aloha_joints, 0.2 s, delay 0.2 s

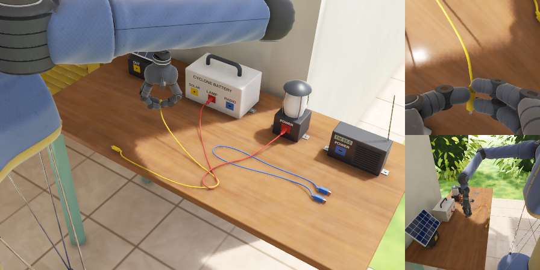R joints 83 28 -108 109 -67 -11 37, 641 -42 88, -1 9 -100, -67 74 7, 2, tips 0 -15 160, 15 8 162, -15 12 161. Torso joints 851. Base. Camera -352 -986 1068, 62 47 -63, 61 -79 2
[1.446, 0.495, -1.876, 1.899, -1.175, -0.194, 0.641, 0.01, 0.000, -0.015, 0.160, 0.015, 0.008, 0.162, -0.015, 0.012, 0.161, 0.851, 0.000, 0.000, 0.000]

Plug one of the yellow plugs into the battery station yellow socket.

[1.413, 0.439, -1.848, 1.688, -1.191, -0.225, 0.946, 0.00, 0.000, 0.011, 0.140, 0.015, -0.016, 0.145, -0.015, -0.010, 0.147, 0.851, 0.000, 0.000, 0.000]
